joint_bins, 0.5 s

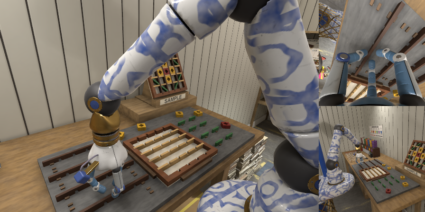R joints -49 23 0 112 0 45 38, 335 315 58, -1 0 -100, 98 17 -1, 25, tips 0 -21 147, 17 10 146, -18 10 147. Torso joints 519. Base. Camera -33 403 452, 78 -48 -39, -51 -86 4

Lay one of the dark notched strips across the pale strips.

127 133 127 131 126 118 130 39 128 131 128 127 127 128 129 126 128 128 128 128 128
